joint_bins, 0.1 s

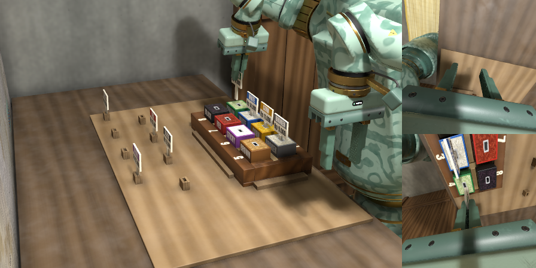R joints 129 41 -94 135 -113 127 -42, 363 -205 159, 0 -26 -96, 100 -1 1, 3. L joints 122 69 -88 133 149 -122 16, 393 265 159, 0 1 -100, 100 -2 0, 45. Torso joints 210. Base. Camera 865 855 541, -32 -85 -42, -93 36 -1

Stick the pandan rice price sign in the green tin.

128 128 128 129 129 127 129 0 128 128 128 128 128 128 128 105 128 128 128 128
